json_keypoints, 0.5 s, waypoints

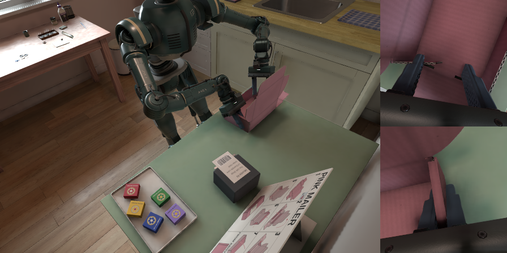R 513 -47 25, 66 -1 -75, 0 -100 1, 9. L 469 144 70, 34 -32 -88, -94 -12 -32, 54. Base. Camera 915 -695 783, -53 46 -71, 70 71 -7
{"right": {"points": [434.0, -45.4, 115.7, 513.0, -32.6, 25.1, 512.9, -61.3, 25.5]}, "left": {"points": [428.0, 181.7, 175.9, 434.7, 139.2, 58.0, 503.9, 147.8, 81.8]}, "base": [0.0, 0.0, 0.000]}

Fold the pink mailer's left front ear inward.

{"right": {"points": [433.4, -44.4, 112.6, 513.7, -36.9, 23.1, 513.6, -56.9, 23.7]}, "left": {"points": [363.9, 201.9, 202.9, 335.2, 166.0, 85.6, 411.3, 168.1, 91.2]}, "base": [0.0, -0.1, 0.000]}
